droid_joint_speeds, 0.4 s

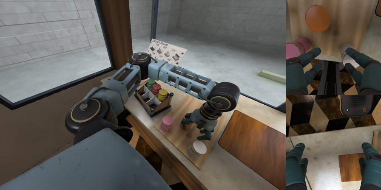R joints 9 122 16 116 -50 97 121, 343 -329 333, 0 0 -100, 0 100 0, 112, tips 19 -66 131, 19 66 131, -19 66 131, -19 -66 131. L joints 93 38 -90 115 -87 91 2, 399 94 141, 0 1 -100, 25 -97 -1, 49, tips 19 33 131, 19 -33 131, -19 -33 131, -19 33 131. Torso joints 618. Base. Head 55 45. Camera 99 66 561, 40 58 -71, 82 -57 0

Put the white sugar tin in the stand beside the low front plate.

[0.00, 0.00, 0.00, 0.00, 0.00, 0.00, 0.00, 0.00, 0.000, 0.000, 0.000, 0.000, 0.000, 0.000, 0.000, 0.000, 0.000, 0.000, 0.000, 0.000, -0.07, -0.29, -0.08, -0.11, -0.08, -0.11, -0.24, 0.56, 0.000, 0.000, 0.000, 0.000, 0.000, 0.000, 0.000, 0.000, 0.000, 0.000, 0.000, 0.000, 0.000, 0.000, 0.000, 0.000, 0.00, 0.00]
